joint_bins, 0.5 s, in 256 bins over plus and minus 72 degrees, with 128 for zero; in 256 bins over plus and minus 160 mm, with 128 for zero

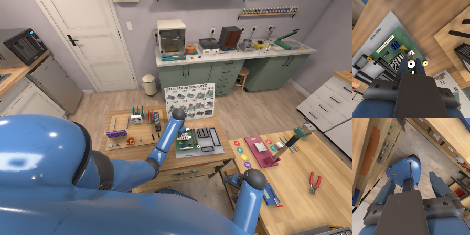R joints 6 -20 132 0 -112 9, 300 -240 955, 0 0 -100, -26 -97 0, 94. L joints -8 13 98 0 -111 164, 503 157 962, 0 0 -100, 40 92 0, 21. Torso joints 785. Base. Head 20 52. Camera 101 25 1703, 58 21 -79, 34 -94 0

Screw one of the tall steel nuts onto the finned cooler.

128 128 128 128 128 128 255 128 127 125 128 132 128 0 128 128 128 128 128 128
